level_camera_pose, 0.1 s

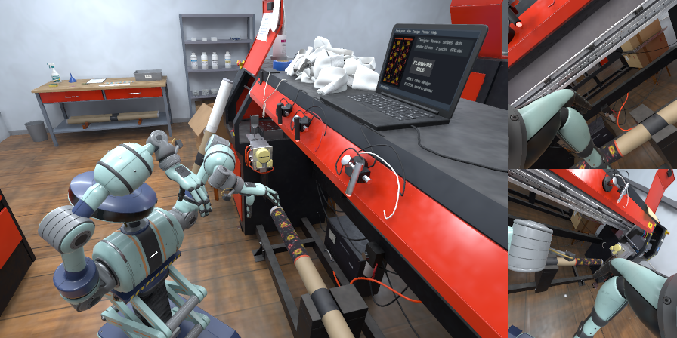R -190 509 713, 0 100 0, 85 0 -52, 96, tips 15 -12 123, 21 106 124, 4 106 125, -13 107 122. L 35 634 851, 29 96 7, -93 30 -21, 96, tips 15 12 123, 21 -106 124, 4 -106 126, -13 -107 122. Camera 1620, 0 47 88, 100 0 0
R452627428500600500585500448096t500500500i500500500m500500500r500500500 L509658463529596507407530479096t500500500i500500500m500500500r500500500

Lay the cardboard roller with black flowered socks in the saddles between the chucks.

R453632428500600500585500448096 L509663463
